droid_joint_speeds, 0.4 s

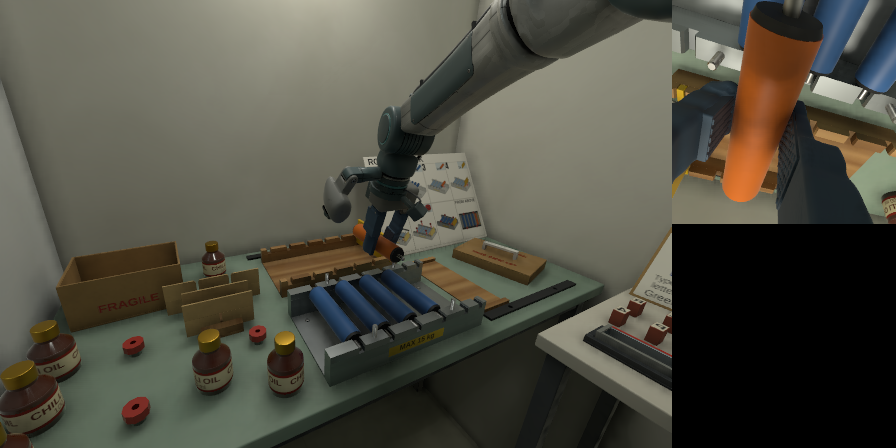R joints 15 15 100 6 49 -17, 588 -127 115, 29 0 -96, 2 100 1, 33. Torso joints 22. Base. Camera 117 223 377, 82 -46 -34, -48 -88 3

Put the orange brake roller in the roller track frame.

[0.38, -0.24, 0.40, 0.16, -0.10, -0.49, 0.75, 0.000, 0.000, 0.000, 0.000]
